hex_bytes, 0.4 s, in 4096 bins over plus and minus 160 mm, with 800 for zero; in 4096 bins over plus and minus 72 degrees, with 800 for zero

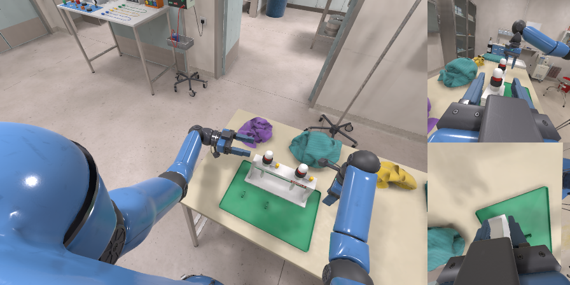R 433 721 337, 0 100 0, -62 0 -79, 42. L 142 647 515, 95 0 -31, -31 0 -95, 60. Base. Camera 867, 0 77 64, 100 0 0

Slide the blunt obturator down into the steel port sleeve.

8008008008008008008E281D8007668008008005B7800800800
